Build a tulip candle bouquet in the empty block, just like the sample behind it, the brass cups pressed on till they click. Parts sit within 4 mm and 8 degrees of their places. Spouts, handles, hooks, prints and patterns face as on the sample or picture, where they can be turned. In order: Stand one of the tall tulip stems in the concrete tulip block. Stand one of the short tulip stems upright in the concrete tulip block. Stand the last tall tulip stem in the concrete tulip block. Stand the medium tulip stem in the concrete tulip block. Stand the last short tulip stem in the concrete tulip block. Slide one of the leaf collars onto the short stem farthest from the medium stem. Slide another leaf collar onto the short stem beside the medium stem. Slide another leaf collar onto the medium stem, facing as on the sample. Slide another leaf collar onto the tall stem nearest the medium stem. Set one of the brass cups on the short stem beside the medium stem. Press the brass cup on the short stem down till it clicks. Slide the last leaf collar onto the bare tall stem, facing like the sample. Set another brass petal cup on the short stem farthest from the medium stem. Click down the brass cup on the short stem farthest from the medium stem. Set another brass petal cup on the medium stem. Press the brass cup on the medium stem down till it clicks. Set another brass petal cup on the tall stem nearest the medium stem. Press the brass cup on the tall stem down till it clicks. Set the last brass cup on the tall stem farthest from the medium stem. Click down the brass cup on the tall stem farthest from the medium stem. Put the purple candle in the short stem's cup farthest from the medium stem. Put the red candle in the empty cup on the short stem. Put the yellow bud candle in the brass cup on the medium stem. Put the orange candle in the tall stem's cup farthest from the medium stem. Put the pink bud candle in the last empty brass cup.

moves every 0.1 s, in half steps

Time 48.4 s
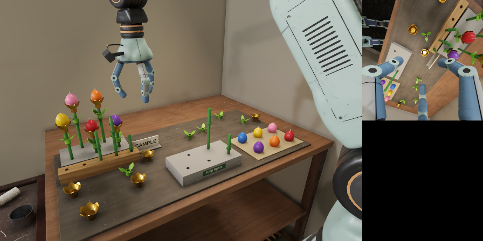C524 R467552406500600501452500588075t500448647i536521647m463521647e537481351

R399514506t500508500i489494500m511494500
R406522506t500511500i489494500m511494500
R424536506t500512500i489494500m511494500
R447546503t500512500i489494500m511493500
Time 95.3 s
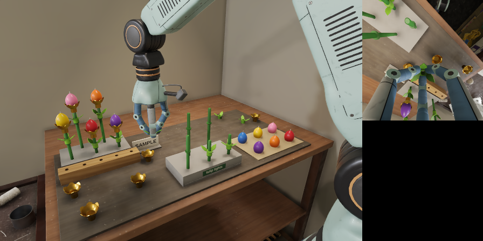C524 R481576392500600501419500441011t500487646i513507646m489506646e543476345

R515488499500536500500m515494492
R514486497500538500500
R514486497500538500500
R515488499500536500500
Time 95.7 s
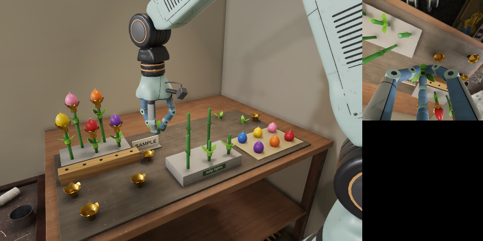C524 R484573392500600501406500466011t500487646i513507646m489507646e546474343

R515488499500536500500i484491490m514493492
R515486499500536500500
R515486499500538500500
R515486499500538500500
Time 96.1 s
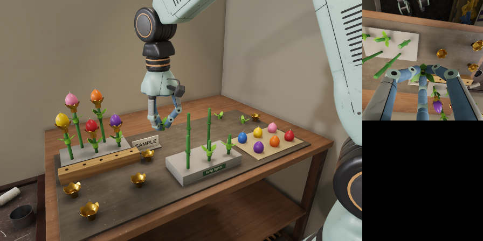C524 R487570391500600501400500494011t500487646i512507646m489507646e550473341

R515488499498536501500
R517488498498536501500
R517486498500538500500
R517486498500538500500
